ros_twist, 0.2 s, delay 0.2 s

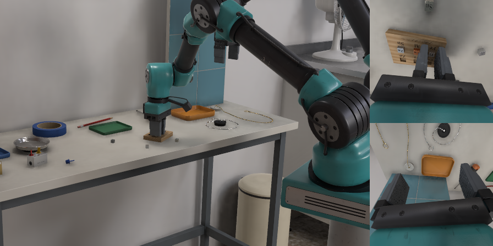R 636 -337 242, 0 0 -100, 0 100 0, 94. L 699 3 30, 0 0 -100, -14 99 0, 16. Camera -407 1624 622, 50 -82 -27, -85 -53 4

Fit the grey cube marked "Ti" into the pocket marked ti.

right_twist: {linear: {x: 0.000, y: 0.000, z: 0.000}, angular: {x: 0.00, y: 0.00, z: 0.00}}
right_gripper: {position: 0.094}
left_twist: {linear: {x: 0.000, y: -0.001, z: -0.004}, angular: {x: 0.00, y: 0.00, z: 0.00}}
left_gripper: {position: 0.000}
